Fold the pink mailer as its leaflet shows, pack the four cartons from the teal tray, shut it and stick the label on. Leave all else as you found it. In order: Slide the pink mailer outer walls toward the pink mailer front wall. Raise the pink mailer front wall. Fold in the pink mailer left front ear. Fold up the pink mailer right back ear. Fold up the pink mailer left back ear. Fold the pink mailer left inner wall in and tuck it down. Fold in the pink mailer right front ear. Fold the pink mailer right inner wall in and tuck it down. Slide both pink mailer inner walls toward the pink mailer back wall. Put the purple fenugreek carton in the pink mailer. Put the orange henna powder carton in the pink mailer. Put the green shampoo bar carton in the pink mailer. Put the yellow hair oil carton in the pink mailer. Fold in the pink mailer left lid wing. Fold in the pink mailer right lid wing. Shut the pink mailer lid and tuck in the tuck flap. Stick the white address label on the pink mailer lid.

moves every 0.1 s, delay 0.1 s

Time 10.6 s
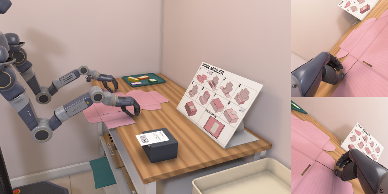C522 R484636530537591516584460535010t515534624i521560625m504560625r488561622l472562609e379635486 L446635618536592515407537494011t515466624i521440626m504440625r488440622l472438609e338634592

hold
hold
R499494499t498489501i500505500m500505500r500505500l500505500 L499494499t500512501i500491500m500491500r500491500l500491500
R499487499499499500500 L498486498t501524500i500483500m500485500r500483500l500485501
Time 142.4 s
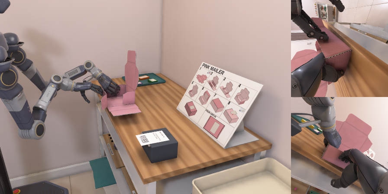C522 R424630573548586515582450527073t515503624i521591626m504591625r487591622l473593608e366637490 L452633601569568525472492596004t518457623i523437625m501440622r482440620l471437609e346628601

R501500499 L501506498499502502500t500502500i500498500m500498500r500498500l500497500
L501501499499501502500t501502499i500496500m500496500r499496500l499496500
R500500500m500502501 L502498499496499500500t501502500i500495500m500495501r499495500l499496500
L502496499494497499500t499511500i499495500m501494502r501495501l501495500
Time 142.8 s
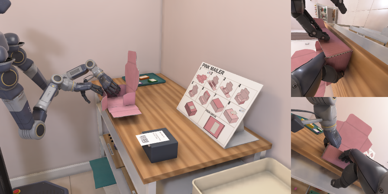C522 R425630573548587515583450527073t515503624i521591626m504591625r487591622l473593608e366637490 L453634600565572523474493596011t518462623i523434626m501437622r482437620l470435609e348626602

L500495499493496499500t498513500m502495502r503496501l502496500
L499494498494495500500t497512500i498498500m502496502r504497501l503497500
L500496498496497500500t498505501m502498502
Rm500500499 L500498499t499500501i499501500m502501501r503499501
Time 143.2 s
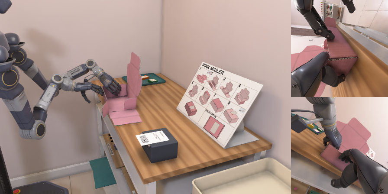C522 R424630573548587515582450527074t515503624i521591626m504592626r487591622l473593608e366637490 L453632600563575520467502595031t516476624i521429626m503431625r485432621l472430609e348626602

Lt501488498i500507499m501502500r502503500l500503500
Rm500499499 Lt501480495i500511498m501504499
Lt501487497i500508498m500501499
Lt500493498i500507498m500502499r501503500l500503500
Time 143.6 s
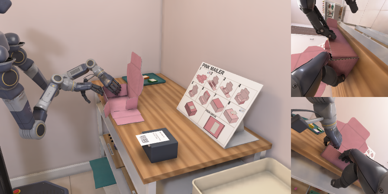C522 R424630573547587515583450527073t515503624i521591626m504591625r487591622l473593608e366637490 L453632600564575520467503594021t515468623i521432625m504433625r487435621l472432609e348626602

Lt500497500i500505499
Lt500498500r500502500
R499500498 Lt500498500i500504499
R498499498 L499499498t501499500i500503500m500499501
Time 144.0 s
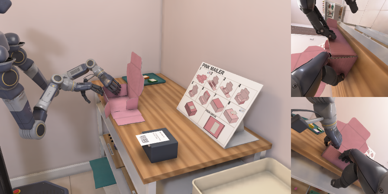C522 R424630573547587515583450527073t515503624i521591626m504591625r487591622l473593608e366637490 L453632600564574520467503595021t515469624i521432625m504434624r488437621l472435609e348626602

Lt501500500
hold
L500499499t500498500m500501500r500501500l500501500
Lt499498500r500502500l500502500
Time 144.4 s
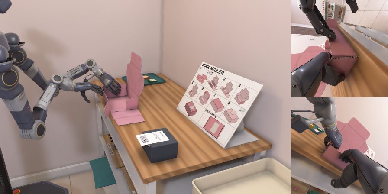C522 R424630573547587515583450527073t515503624i521591626m504591625r487591622l473593608e366637490 L453632600564575520467503595024t516471624i521432626m504433625r487437621l472435609e348626601

L501500501t499499500
L503501504500499500500
L505502505500498500500
L506503506501498500500
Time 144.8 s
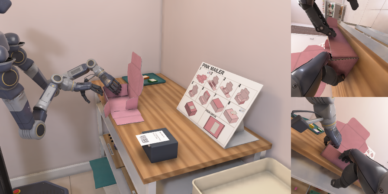C522 R424630573547587515583450527073t515503624i521591626m504591625r487591622l473593608e366637490 L455632602563574521466503594023t515472625i521433626m504434625r487439621l472437609e349626602

L505503505t501499500
L502502502500499500500i500501500
hold
hold
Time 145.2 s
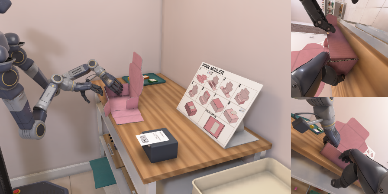C522 R424630573547587515583450527073t515503624i521591626m504591625r487591622l473593608e366637490 L456633603563574522465503594023t515472625i521433626m504434625r487439621l472437609e350625602

Lt503481497i500508500m500508500r501505500l500501500
Lt503479496r501507500
Lt503481496i500508500m500508500r501509500
Lm500510498r501510498
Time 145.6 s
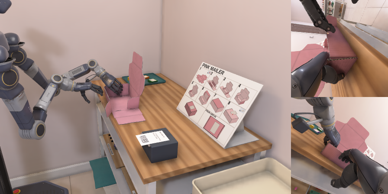C522 R424630573547587515583450527073t515503624i521591626m504591625r487591622l473593608e366637490 L456633603563574522465503594014t516466625i522436627m504438627r488440623l472438609e350625602

Li500507499m500513497r501511496
Lt502486496r500508495
Li500504499m501509497r500503497
hold
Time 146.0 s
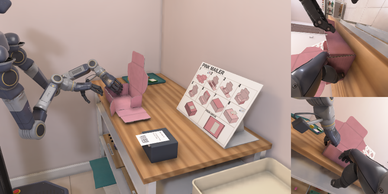C522 R424630573547587515583450527073t515503624i521591626m504591625r487591622l473593608e366637490 L456633603563574522465502594010t516466625i522440627m503442627r487444621l472438609e350625602

hold
R503500504501498500500 L500502499r500497500
R507501509501496500500 L500503499r500496501
R509501510500495500500 L500504499r501496501
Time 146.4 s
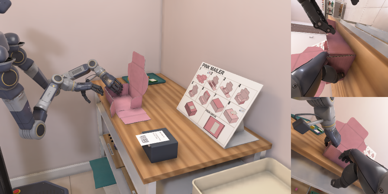C522 R426630575547587517582450529073t515503624i521591626m504591625r487591622l473593608e367637490 L456633603563574522465502594010t516465625i522439627m504441627r487441621l472438609e350625602

R509501509500495500500 L500505499r500499500
R507500506 Lr500501500
R506499503 Lr500502500
R506498502
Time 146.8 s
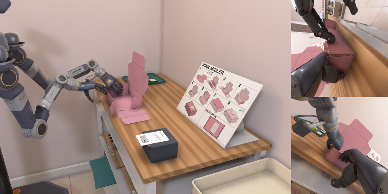C522 R429630578546587519580450532072t515503624i521591626m504589625r487591622l473593608e368637492 L456633603563574522464502593009t515465625i522440627m504442627r488440622l472438609e350625602

R506498502m501503501
R503499501
hold
Rm500504500
hold
Rm500504500
Rm500505500
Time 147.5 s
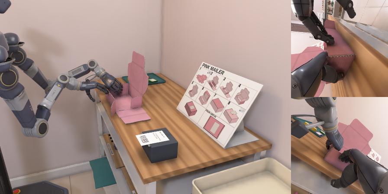C522 R430630579546587519580450532073t515502624i521591626m504589626r487591622l473593608e369636493 L456633603563574522464502593009t515465625i522440627m504442627r488441622l472438609e350625602

Rt499493500
Rt497484498
Rt497478496
Rt497479493
Rt498484493
hold
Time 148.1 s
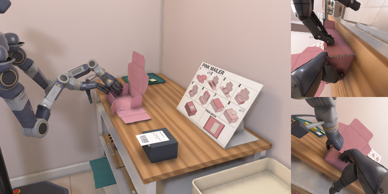C522 R430630579546587519580450532096t511479619i521591626m504590626r487591622l473593608e369636493 L456633603563574522464502593009t515465625i522440627m504442627r488441622l472438609e350625602

hold
hold
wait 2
R497500498
R494499497
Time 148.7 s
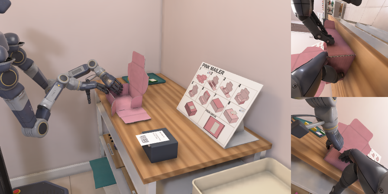C522 R430630578546587519580450532096t511475617i521591626m504592626r487591622l473593608e368636492 L456633603563574522464503593009t515465625i522440627m504442627r488441622l472438609e350625602

R491498496
R491494494
R496485490
R503476484499501502500e499499506
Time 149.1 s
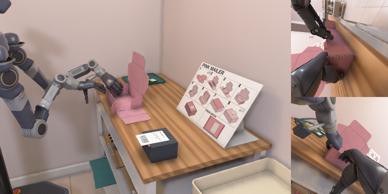C522 R427626576546587519580450532096t511475617i521591626m504594626r487591622l473593608e368637491 L456633603563574522464502593009t515465625i522440627m504442627r488441622l472438609e350625602

R512471478498503504500
R521470475498504505500
R530474475498504506500
R536480477498504506500
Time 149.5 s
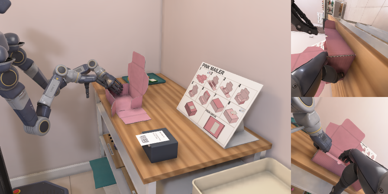C522 R435614566540590515585457529096t511474617i521591626m504594626r487591622l473593608e372634498 L456633603563574522464502593009t515465625i522440627m504442627r488441622l472438609e350625602

R541486479498504506500
R543490480498505506500
R543493481498505506500
R543496481498504506500
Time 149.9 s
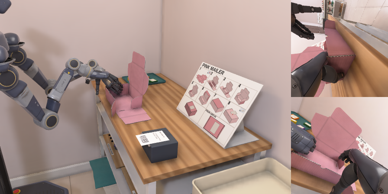C522 R454610557532594509591467525096t511474617i521591626m504594626r487591622l473593608e381628504 L456633603563574522464502593009t515465625i522440627m504442627r488441622l472438609e350625602

R540504482498504505500
R535512485499504504500
R524517491
R513517497500501501500
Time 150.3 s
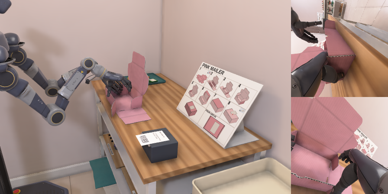C522 R469614551526596506594473521096t511474617i521591626m504594626r487591622l473593608e388625504 L456633603563574522464502593009t515465625i522440627m504442627r488441622l472438609e350625602

R505512499
R502506500
R501503500
R500501499
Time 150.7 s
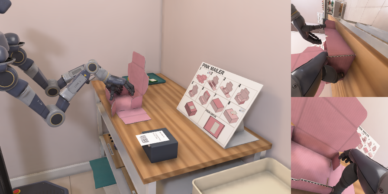C522 R470618551526597505594474520096t511474617i521591626m504594626r487591622l473593608e387626503 L456633603563574522464502593009t515465625i522440627m504442627r488441622l472438609e350625602

hold
hold
Ri500505500m500509500r500508500l499507497
Ri500501501m500514499r501510500l500511495
Ri500501501m500514499l499510495
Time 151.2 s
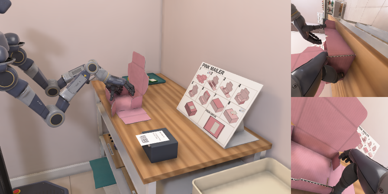C522 R470618550526596505594474520096t511474617i521594626m504601626r487598622l472598605e387626503 L456633603563574522464502593009t515465625i522440627m504442627r488441622l472438609e350625602

Ri500502501r500507500
Ri500504500r500506500
Ri500506499r500505500l500502499
Ri500507499r500503500
